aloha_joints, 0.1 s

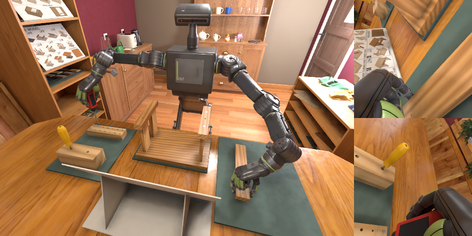R joints 125 88 -111 124 60 -87 54, 411 -447 983, -2 -17 -98, 91 -41 5, 35, tips 3 20 123, 22 68 125, 6 72 126, -12 77 122, -28 79 109. L joints 63 38 -50 47 98 -74 -102, 628 308 810, 37 -1 -93, 2 100 0, 30, tips 14 -15 124, 15 -76 125, 6 -45 63, -10 -43 56, -22 -42 51. Torso joints 348. Base. Camera 1055 164 1397, -81 -20 -56, -24 97 0
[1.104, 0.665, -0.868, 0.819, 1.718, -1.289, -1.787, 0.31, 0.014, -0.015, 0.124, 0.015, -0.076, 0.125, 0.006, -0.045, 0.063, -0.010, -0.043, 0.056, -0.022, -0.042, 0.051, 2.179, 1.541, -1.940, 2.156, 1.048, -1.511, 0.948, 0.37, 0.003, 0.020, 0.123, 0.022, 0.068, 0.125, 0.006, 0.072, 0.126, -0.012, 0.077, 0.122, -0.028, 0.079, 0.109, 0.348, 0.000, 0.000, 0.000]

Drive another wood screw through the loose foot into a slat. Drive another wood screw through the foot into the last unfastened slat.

[1.084, 0.675, -0.896, 0.829, 1.743, -1.242, -1.815, 0.15, 0.015, -0.027, 0.123, 0.016, -0.066, 0.124, 0.007, -0.045, 0.063, -0.010, -0.044, 0.055, -0.021, -0.041, 0.051, 2.180, 1.538, -1.939, 2.156, 1.048, -1.512, 0.948, 0.21, 0.006, 0.051, 0.114, 0.021, 0.054, 0.120, 0.005, 0.063, 0.122, -0.012, 0.072, 0.121, -0.028, 0.079, 0.109, 0.348, 0.000, 0.000, 0.000]
